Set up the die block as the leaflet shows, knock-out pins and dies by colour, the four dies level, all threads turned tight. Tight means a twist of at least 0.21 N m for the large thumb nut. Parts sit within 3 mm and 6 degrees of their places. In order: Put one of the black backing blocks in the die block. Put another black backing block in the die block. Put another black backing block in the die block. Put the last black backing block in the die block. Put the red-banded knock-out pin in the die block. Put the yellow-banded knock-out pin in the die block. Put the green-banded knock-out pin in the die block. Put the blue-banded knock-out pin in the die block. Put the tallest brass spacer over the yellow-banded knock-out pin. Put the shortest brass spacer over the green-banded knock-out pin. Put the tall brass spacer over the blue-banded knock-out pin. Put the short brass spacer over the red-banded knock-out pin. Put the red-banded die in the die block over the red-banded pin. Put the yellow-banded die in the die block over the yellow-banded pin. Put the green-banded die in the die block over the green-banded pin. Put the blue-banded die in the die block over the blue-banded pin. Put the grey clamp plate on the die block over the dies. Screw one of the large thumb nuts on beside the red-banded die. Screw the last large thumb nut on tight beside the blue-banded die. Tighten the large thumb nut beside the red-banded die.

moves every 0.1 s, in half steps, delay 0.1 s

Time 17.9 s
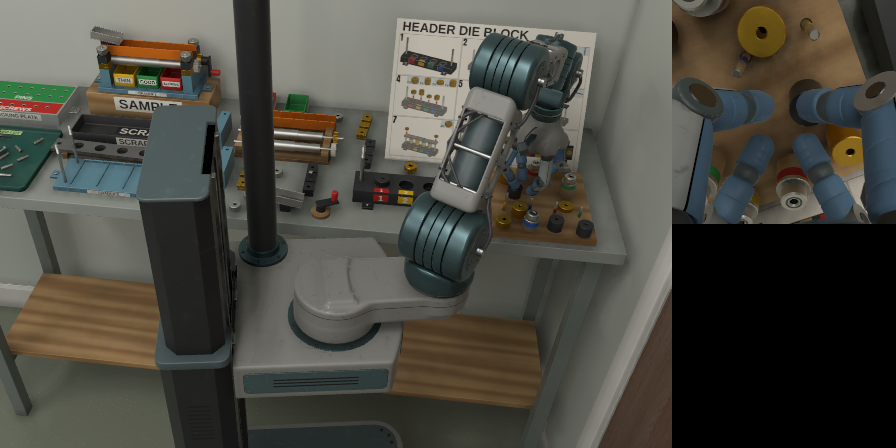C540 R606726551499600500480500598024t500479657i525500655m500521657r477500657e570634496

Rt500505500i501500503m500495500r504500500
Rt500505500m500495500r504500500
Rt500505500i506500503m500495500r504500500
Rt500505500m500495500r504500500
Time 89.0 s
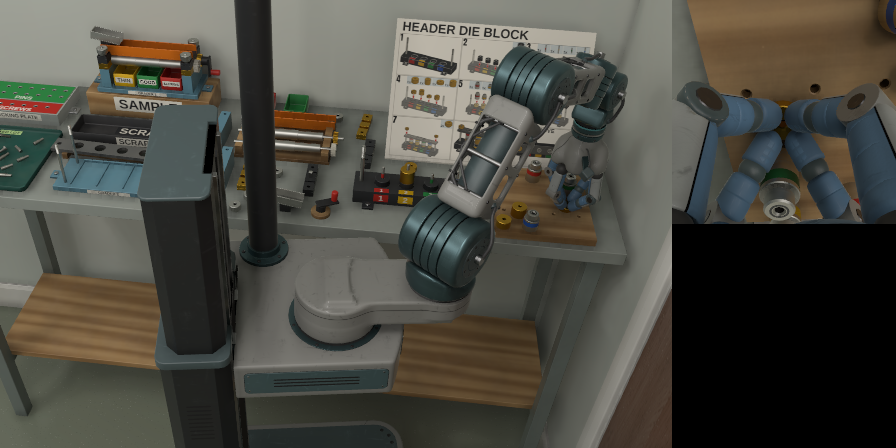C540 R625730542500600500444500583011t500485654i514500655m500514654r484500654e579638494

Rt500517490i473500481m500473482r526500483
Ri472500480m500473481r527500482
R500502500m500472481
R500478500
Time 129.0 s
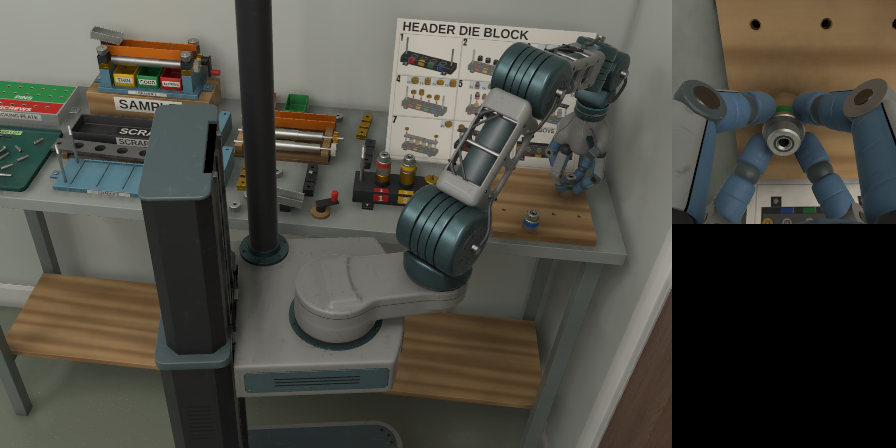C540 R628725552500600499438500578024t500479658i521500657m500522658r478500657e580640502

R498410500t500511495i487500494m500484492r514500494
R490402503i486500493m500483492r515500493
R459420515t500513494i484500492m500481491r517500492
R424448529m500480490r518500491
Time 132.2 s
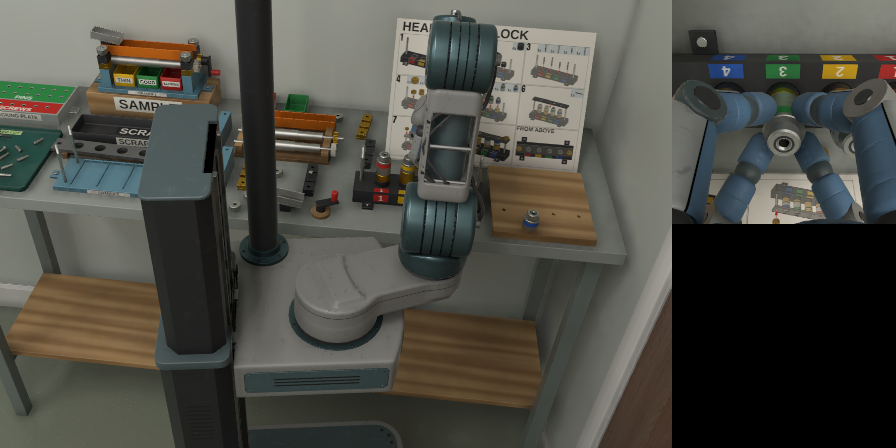C540 R557717552501600500437500578024t500479658i521500657m500522658r478500657e549623486

hold
R500500500500502500500t500507497i491500496m500490495r509500496
Rt500500499i499500500m500499500r499500500
R498500500500502500500t500498500i502500500m500502500r498500500
Rt500496500i504500500m500504500r496500500
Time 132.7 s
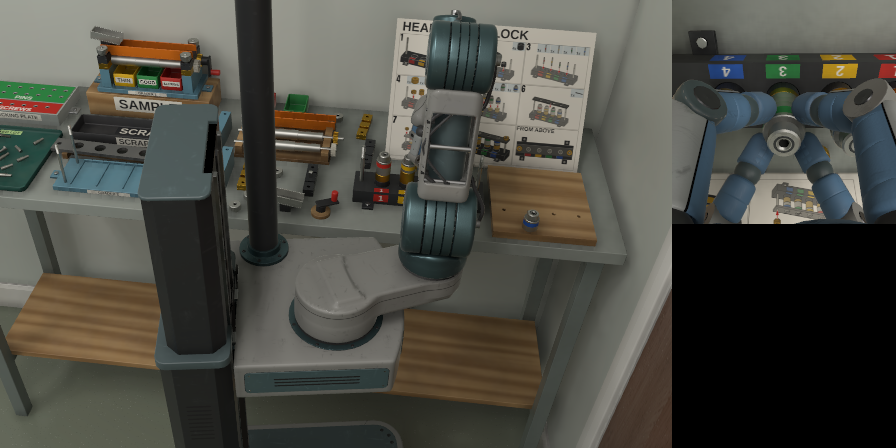C540 R557717552500600500438500578026t500478658i521500657m500523658r476500657e549623486

Rt500492500i508500500m500507500r493500500
Rm500506499r493500500
Rt500496500i504500501m500504500r497500500
R500496500m500501500
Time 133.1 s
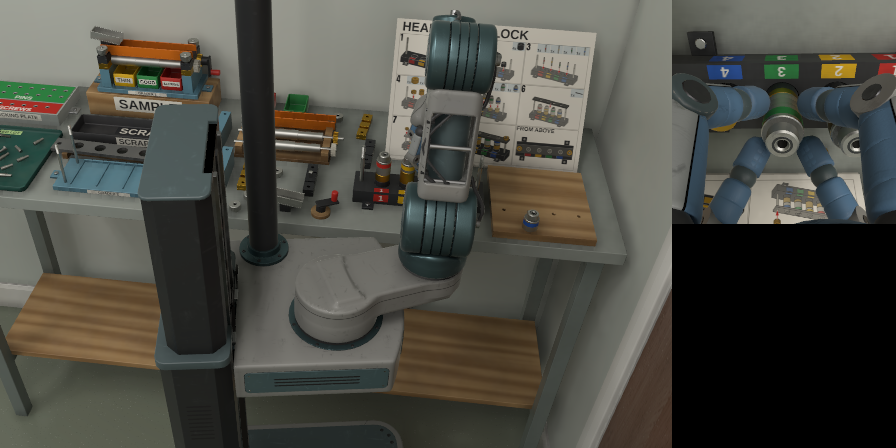C540 R556717552501600500438500579039t500471658i528500657m500529658r470500657e549623486

R502474500
R502450498500498500500r501500500
R507432488
R516428477
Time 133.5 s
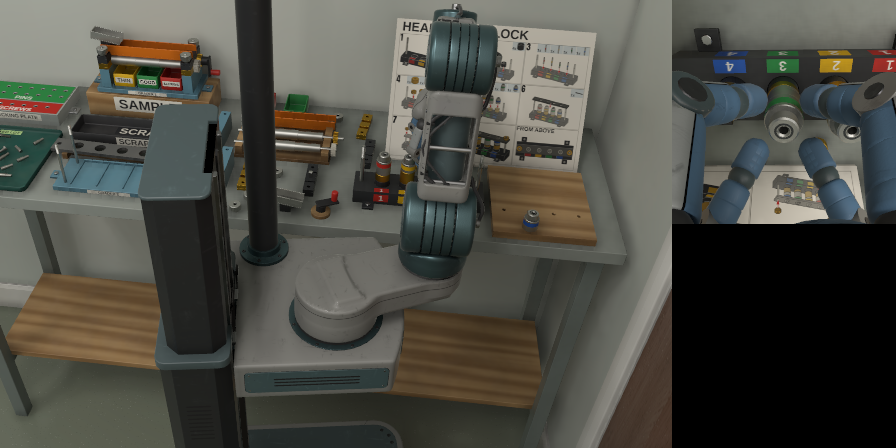C540 R557710552501600500437500578040t500471658i529500658m500529658r470500657e548622482

R534456452
R551490430
R562510422
R565516429e510500451
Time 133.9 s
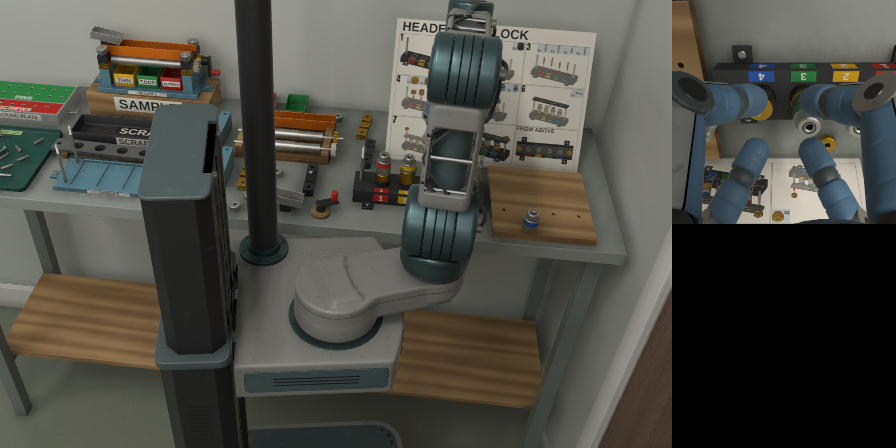C540 R565702540500600501437500578040t500471658i529500658m500529658r471500657e549622470

R572518441
R584518452
R591520469
R594520481498502500500
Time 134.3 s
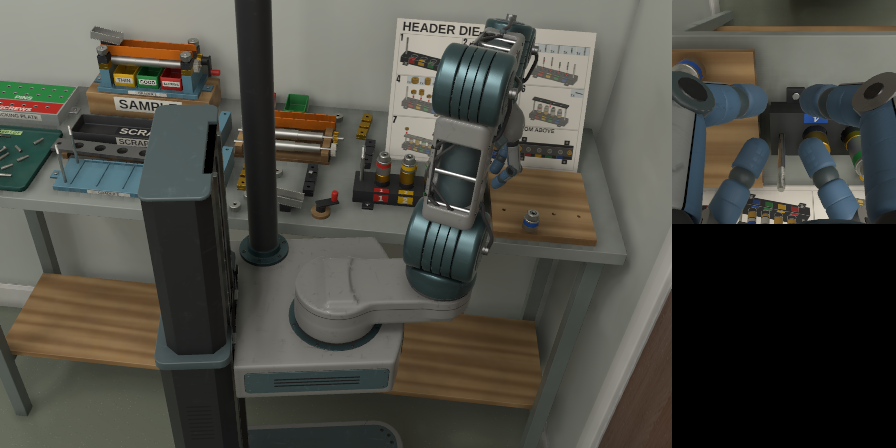C540 R582706528500600500437500578040t500471658i529500658m500529658r471500657e552622466

R591524491
R583528494
R560532496
R536532499
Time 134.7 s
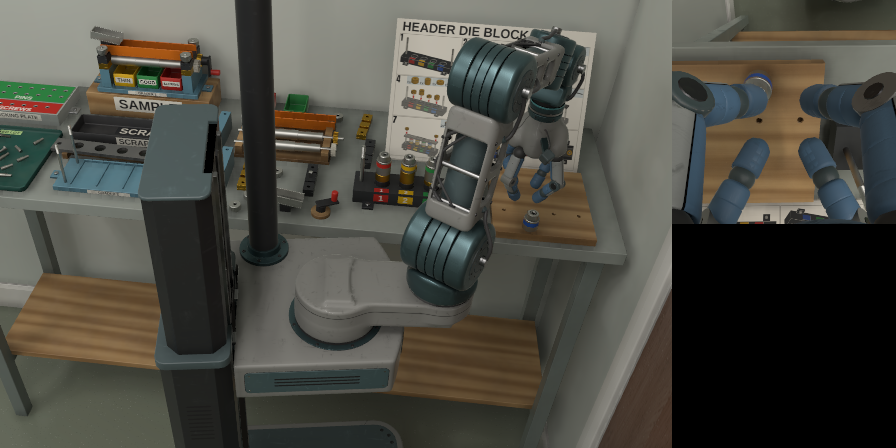C540 R601712526499600499438500578040t500471658i529500658m500529658r471500657e560624473

R514520501
R504506502
hold
hold
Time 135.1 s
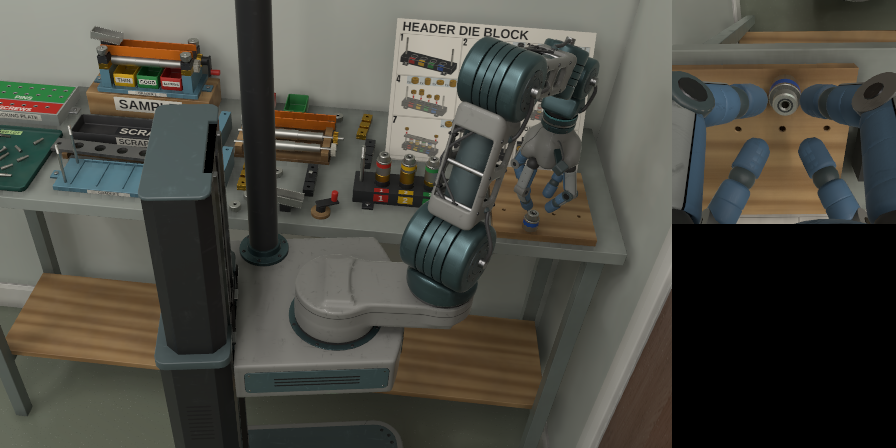C540 R604716526500600500438500578040t500471658i529500658m500529658r471500657e562625474

hold
R498516500
R498536500
R498548500
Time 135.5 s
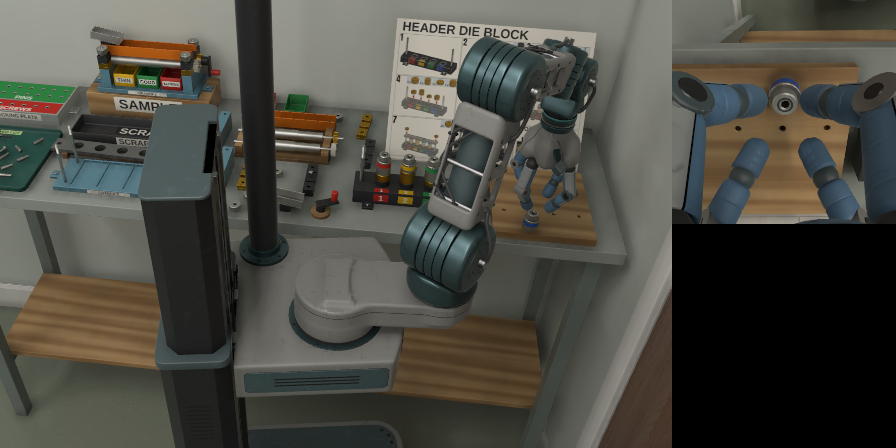C540 R604718526500600500438500578040t500471658i529500658m500529658r471500657e562625475

R500550500502500500500t500505500i494500500m500494500r505500500
R500542498
R500530498t500506500i494500500m500494500
R498516500t500506500i494500500m500494500r505500500
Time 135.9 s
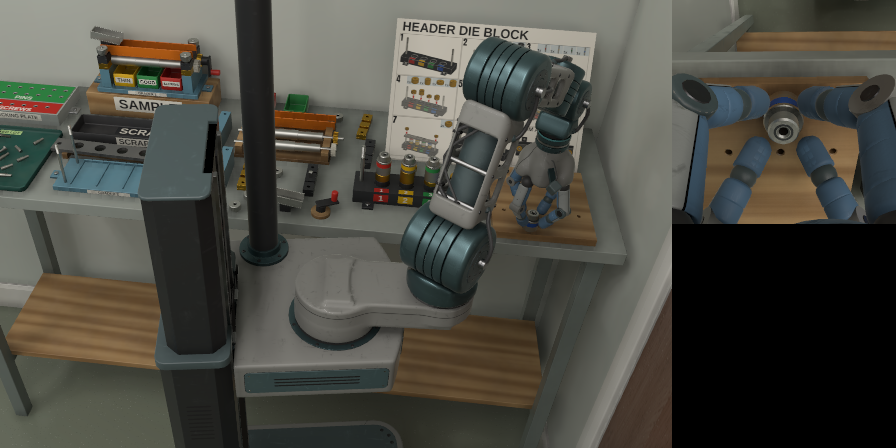C540 R604728526500600500438500578031t500475658i524500658m500525658r474500657e565626478

Rt500506499i494500499m500494499r505500500
Rt500501499i498500499m500498499r501500500
Rt500505497i492500496m500491496r507500497
Rt500509495i485500492m500485492r514500493
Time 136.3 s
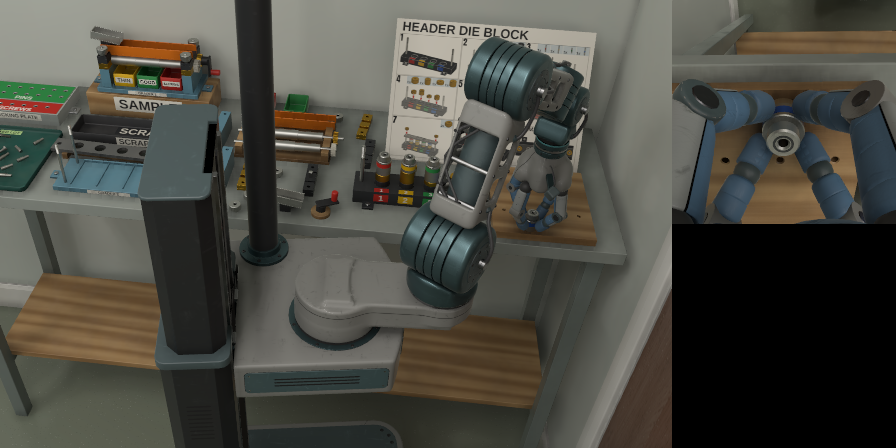C540 R604729526500600500438500578027t500477658i522500658m500523658r476500658e565627478

Rt500513494i480500490m500480490r518500491
R500494500
R500472500i482500491
R500448500
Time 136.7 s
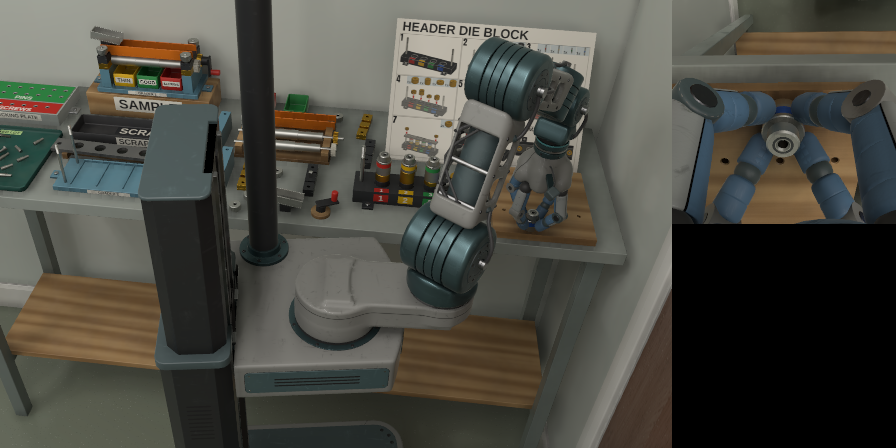C540 R604728526500600500438500578024t500479657i520500657m500521657r477500657e564626477

R496426504t500511495
R485416511
R462426527
R443442544
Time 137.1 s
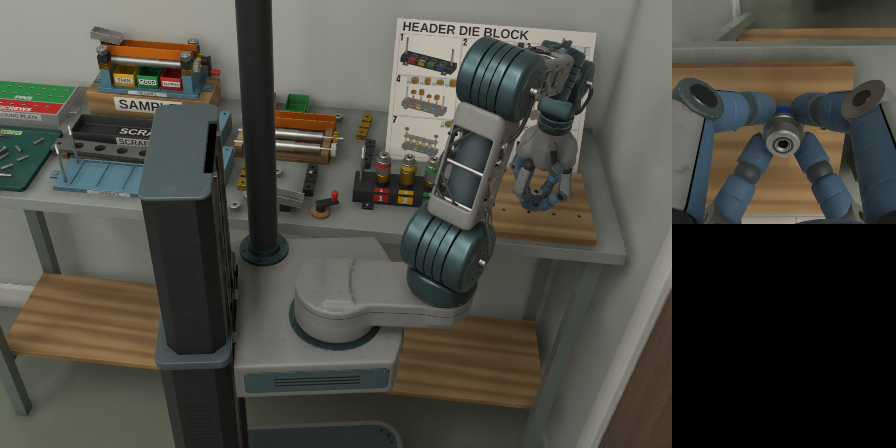C540 R601712528500600501438500578024t500479657i520500657m500521657r477500657e559624473

R430454551
R426462553498498502500
R426466555
R426472557
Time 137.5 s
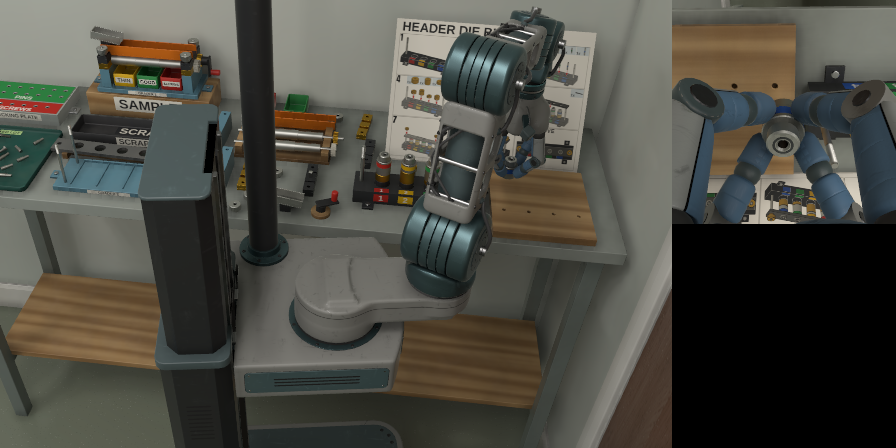C540 R586703539500600500437500578024t500479657i520500657m500521657r477500657e554623477

R426488553
R432502547
R453520533502498500500
R477530518
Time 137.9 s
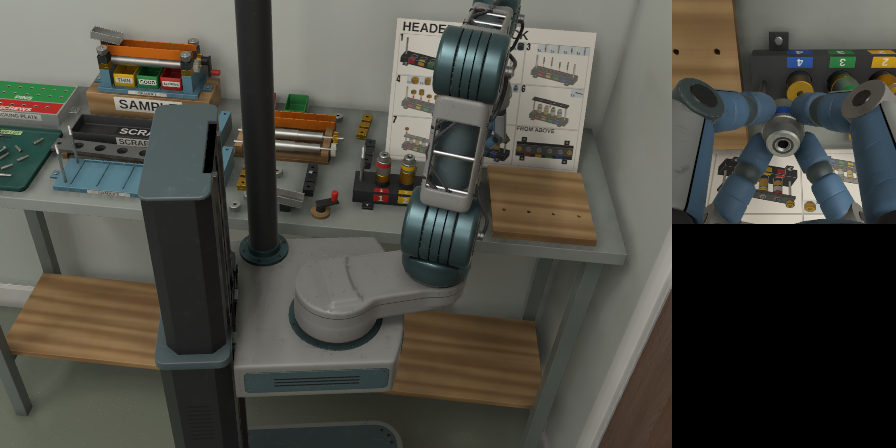C540 R571701550500600500437500578024t500479657i520500657m500521657r477500657e551623482

R492522505
hold
hold
hold
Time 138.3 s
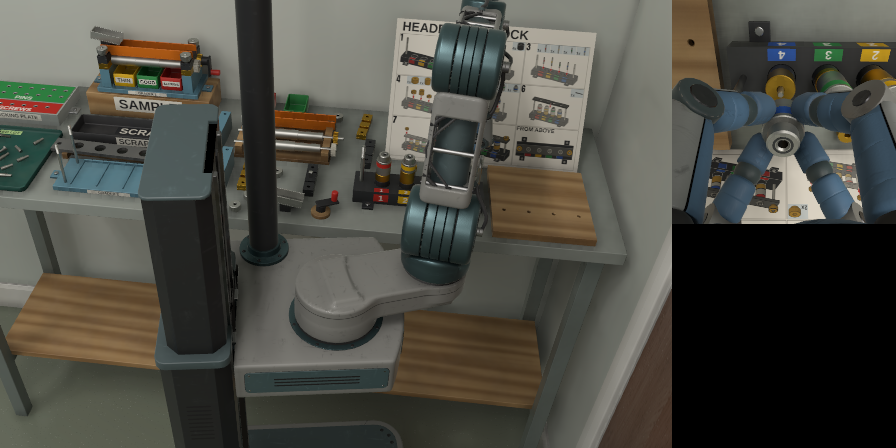C540 R569705551500600500437500577024t500479657i520500657m500521657r477500657e551623483

hold
R502510498
R504522498
R504528498
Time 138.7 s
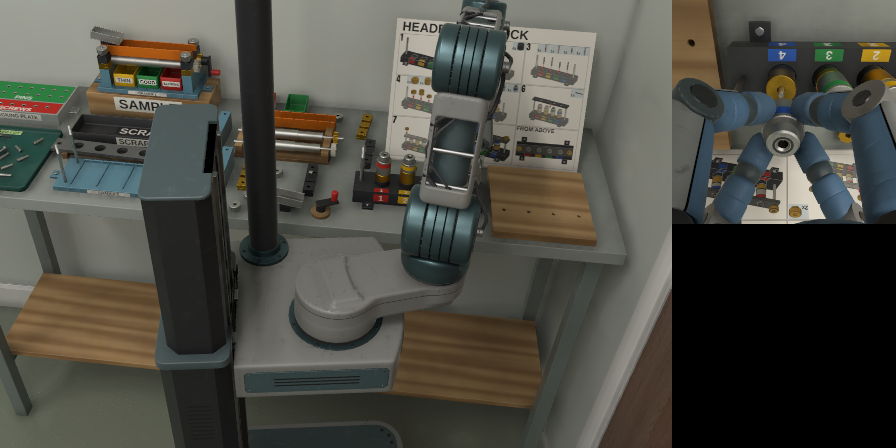C540 R569707551500600500437500577024t500479657i520500657m500521657r477500657e552623483

R502530500
R500530498r518500491
R500530500
R500526500
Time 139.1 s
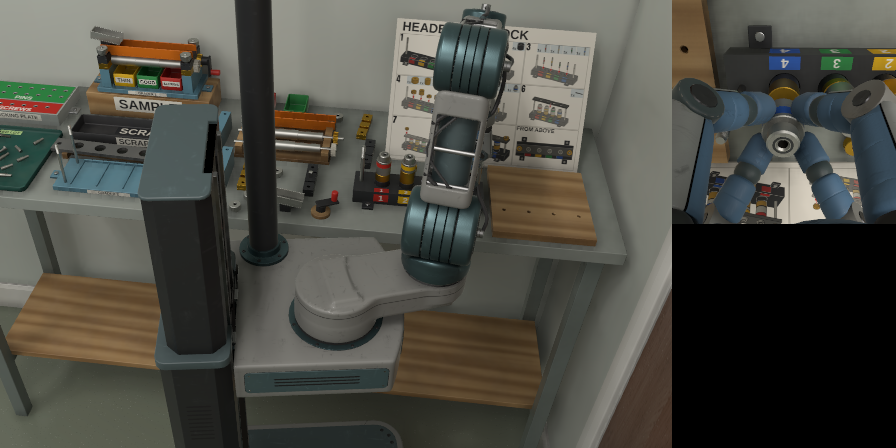C540 R570714551500600500437500577024t500479657i520500657m500521657r478500657e552624485

R500518500
R500508498
hold
hold
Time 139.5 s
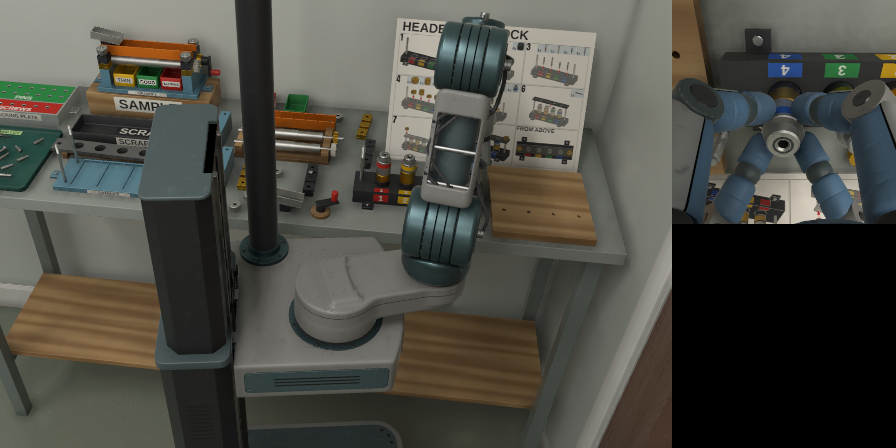C540 R570717551500600500437500577024t500479657i520500657m500521657r478500657e553624486

R500500500500502500500t500508497i487500494m500486494r514500494
Rt500503499i495500498m500495498r505500498
R500500500500502500500t500499500i501500500m500501500r499500500
Rt500497500i503500500m500503500r497500500
